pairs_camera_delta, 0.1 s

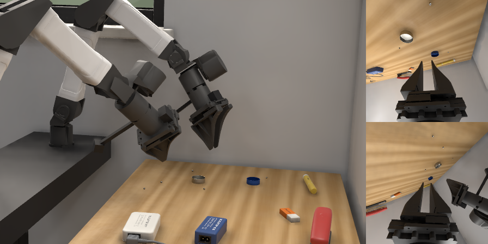R -51 78 1418, 56 56 61, -11 -68 73, 16. L 76 59 1589, 48 86 -15, 58 -18 80, 21. Camera 1272, 3 -98 -20

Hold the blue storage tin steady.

R: position x=+17 y=+6 z=+12 rotation rx=-4.3 ry=-3.9 rz=-6.0 | L: position x=+26 y=+8 z=-4 rotation rx=-2.0 ry=+2.9 rz=-3.0
